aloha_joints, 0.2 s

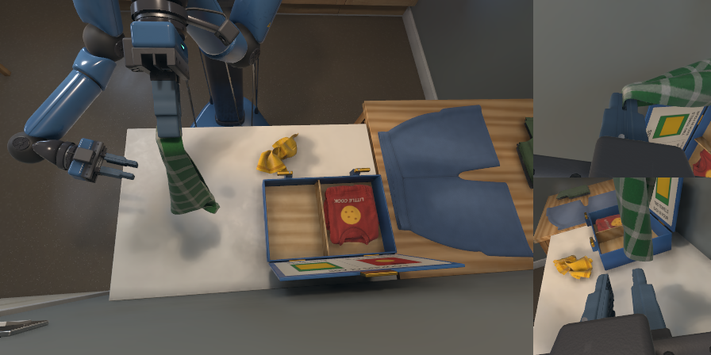R joints 30 13 76 75 -108 -95, 498 -221 273, 20 95 -24, 98 -20 0, 22. L joints -41 32 125 -37 -100 -75, 562 -35 601, 88 0 -47, -47 -1 -88, 2. Torso joints 832. Base. Camera 751 64 947, -31 9 -95, 6 100 7
[-0.723, 0.557, 2.190, -0.639, -1.751, -1.301, 0.02, 0.526, 0.221, 1.333, 1.308, -1.879, -1.665, 0.23, 0.832, 0.000, 0.000, 0.000]

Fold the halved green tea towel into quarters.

[-0.724, 0.557, 2.190, -0.640, -1.750, -1.302, 0.00, 0.526, 0.222, 1.333, 1.308, -1.879, -1.665, 0.23, 0.832, 0.000, 0.000, 0.000]
